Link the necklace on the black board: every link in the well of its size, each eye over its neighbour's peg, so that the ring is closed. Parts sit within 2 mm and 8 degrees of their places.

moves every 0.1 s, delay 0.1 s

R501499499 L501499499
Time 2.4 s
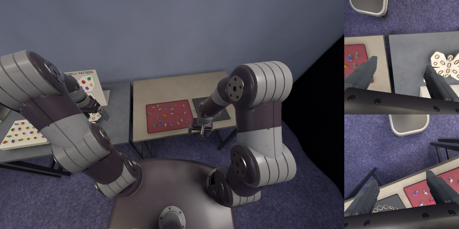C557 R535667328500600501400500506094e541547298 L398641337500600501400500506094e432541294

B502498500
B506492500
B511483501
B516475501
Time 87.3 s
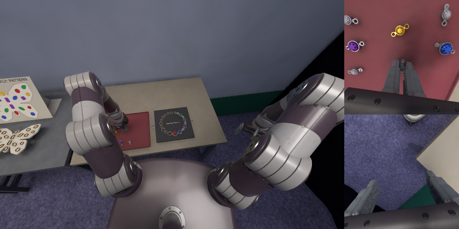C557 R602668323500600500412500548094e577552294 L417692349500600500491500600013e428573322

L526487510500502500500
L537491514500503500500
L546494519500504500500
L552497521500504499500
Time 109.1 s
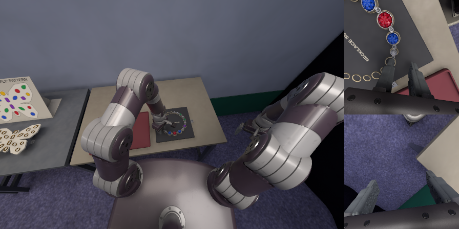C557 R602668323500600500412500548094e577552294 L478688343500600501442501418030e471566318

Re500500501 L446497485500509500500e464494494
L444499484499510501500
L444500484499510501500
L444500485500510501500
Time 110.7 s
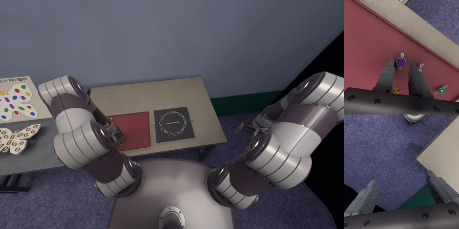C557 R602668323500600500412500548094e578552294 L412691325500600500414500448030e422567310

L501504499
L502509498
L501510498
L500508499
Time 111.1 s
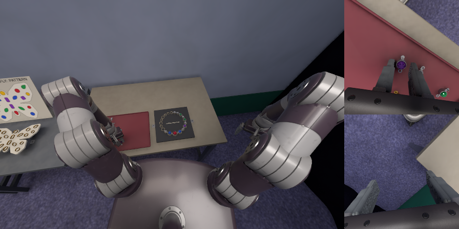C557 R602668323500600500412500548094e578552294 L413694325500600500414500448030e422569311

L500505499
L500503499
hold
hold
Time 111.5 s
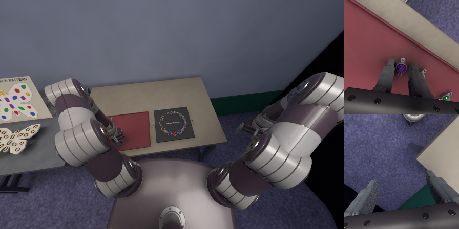C557 R602668323500600500412500548094e578552294 L413697325500600500414500448030e421571313

L500499499500499500488
hold
hold
hold
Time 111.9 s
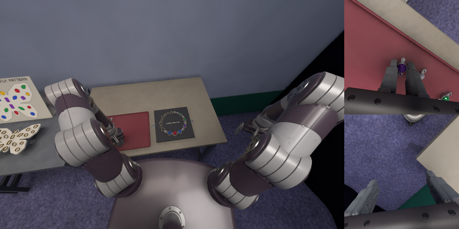C557 R602668323500600500412500548094e578552294 L413696325500600500415500448020e421571313

hold
L500499499501501500497
hold
L500499499500500500500
hold
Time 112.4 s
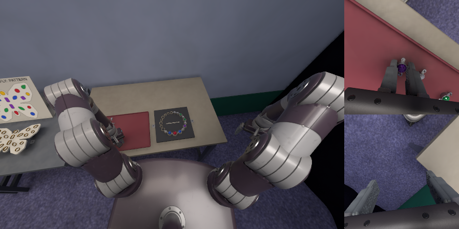C557 R602668323500600500412500548094e578552294 L413696325500600500414500448020e421571312

hold
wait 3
L501499499
hold
hold
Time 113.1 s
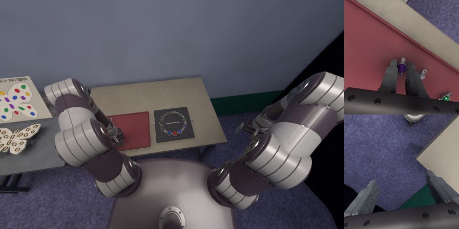C557 R602668323500600500412500548094e578552294 L413696325500600500415500448020e421571313

hold
L500492499
L501484500500501500500
L505481501500507500500
L512483503500515500496
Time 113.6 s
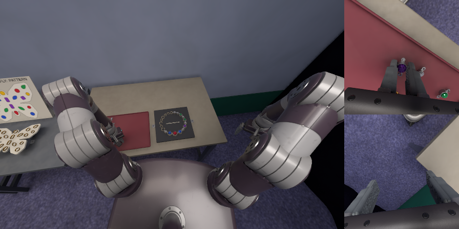C557 R602668323500600500412500548094e578552294 L413693325500600500414500449020e423568311

L521487507500527500500
L530491510500538500500
L537494512500547499505
L542497513500553499500
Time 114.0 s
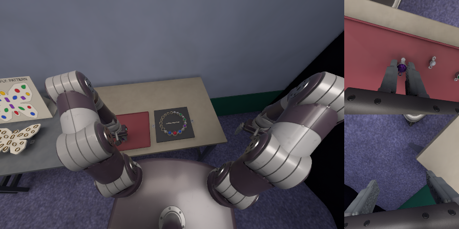C557 R602668323500600500412500548094e578552294 L422687328499600500401499485020e431563311

L544499514500555499500
L544499514500555498500
L544499514500556498500
L544500515500557498500
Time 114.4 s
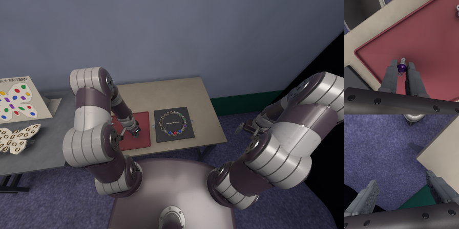C557 R602668323500600500412500548094e577552294 L441686335499600499422500562020e445563316

L544500515500556499500
L544500515501556499500
L544500515500556498500
L544501514500555498500
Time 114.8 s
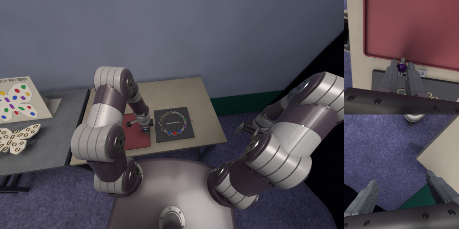C557 R602668323500600500412500548094e577552294 L460687342499600500495500600020e459564318

L540503513500551498500
L534505512500543498500
L524506508500531499500
L515507505501521499500
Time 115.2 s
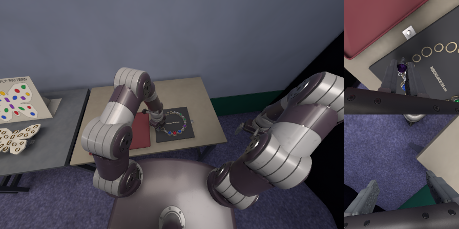C557 R602668323500600500412500548094e577552294 L477688348499600499565501576020e469567320

L508505502501511499500
hold
hold
hold
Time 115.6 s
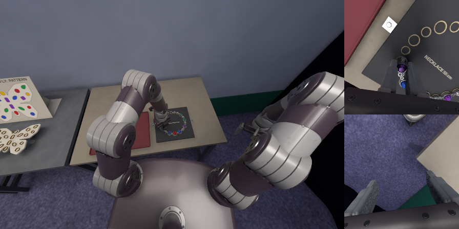C557 R602668323500600500412500548094e577552294 L482690349500600500579500562020e473570321

hold
L499499500
L498499500
hold
hold
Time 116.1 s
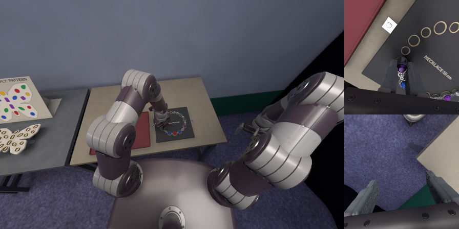C557 R602668323500600500412500548094e577552294 L482690349500600500579500562020e472570321

hold
L499504499500502500500
L499508499500504500500
L499508499
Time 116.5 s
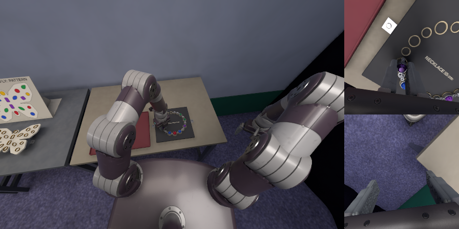C557 R602668323500600500412500548094e577552294 L481691349500600500580500560020e472570322

L499506499
L499504499
L499503499
hold
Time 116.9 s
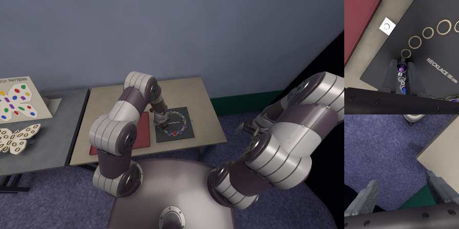C557 R602668323500600500412500548094e577552294 L481694349500600500581500559020e473573323

L499501499500500500514
L499500500500500500507
hold
hold
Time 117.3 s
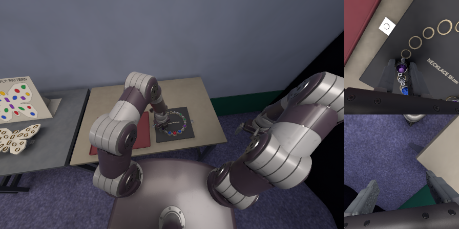C557 R602668323500600500412500548094e577552294 L481695349500600500581500559027e473573323

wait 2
L499491499
L498483499
L492483500500497500500
L483488501500494500496
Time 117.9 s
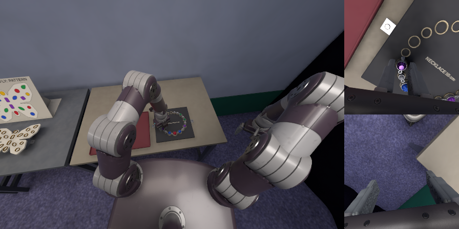C557 R602668323500600500412500548094e577552294 L481691349500600500581500559027e472570322

L470492503500489500500
L459494504500485500500
L450496505500481500500
L444498506500478500500
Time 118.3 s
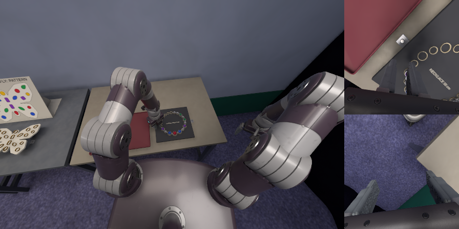C557 R602668323500600500412500548094e577552294 L469687351500600501571500571023e464567321

L441499506500477500500
L441500506499478501500
L441500506499478501500
L440500507500477501500
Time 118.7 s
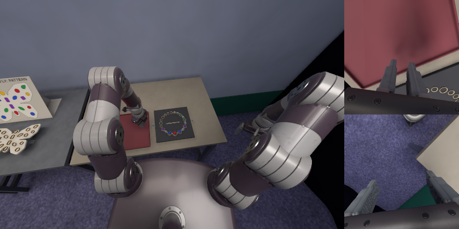C557 R602668323500600500412500548094e577552294 L445687354501600500544500590023e447567323

L441500507501477502500
L441500506500477502500
L440500507500477501500
L442501507500478501500
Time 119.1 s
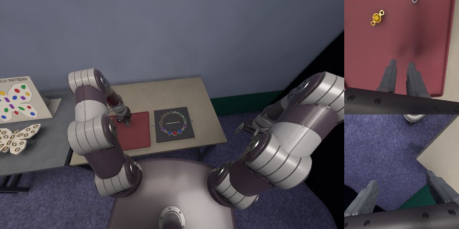C557 R602668323500600500412500548094e578552294 L419687356501600500511500599023e431570322

L447504506500480501500
L454506505500482502500
L466509503500487502500
L479511502500492501500
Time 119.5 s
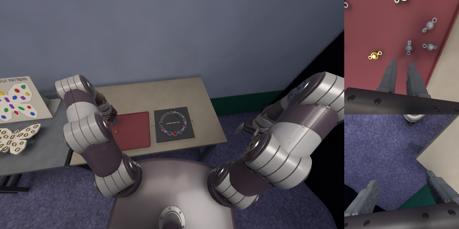C557 R602668323500600500412500548094e578552294 L396688359501600500480500598023e419577322

L490507501501496501500
L497501500501498501500
hold
L500499499
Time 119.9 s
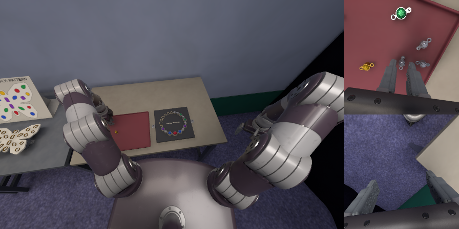C557 R602668323500600500412500548094e578552294 L390691359500600500473500596023e415581323

hold
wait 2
L501499500
hold
L501499499
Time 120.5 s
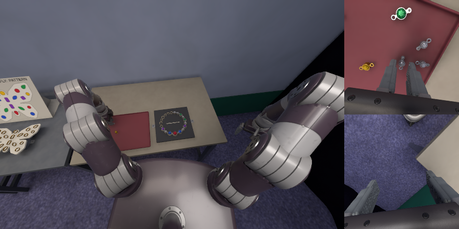C557 R602668323500600500412500548094e578552294 L390691360500600500472500596023e415581323

hold
hold
L500504499
L499509499500499500500
L499510499
